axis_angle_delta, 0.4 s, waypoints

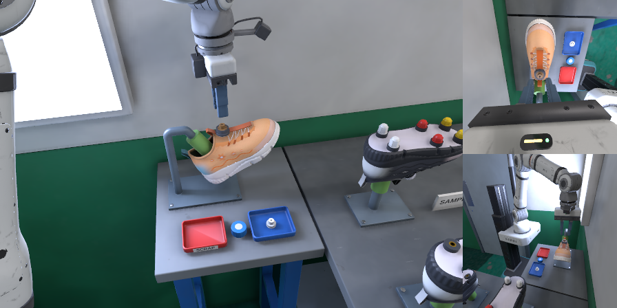R 511 -252 229, 0 -1 -100, -97 -24 0, 24. Camera -88 -284 592, 78 2 -63, -1 -100 -5

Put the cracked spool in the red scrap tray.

position: 0.0 0.0 -3.7; rotation: 0.25 -0.92 0.32 0.1
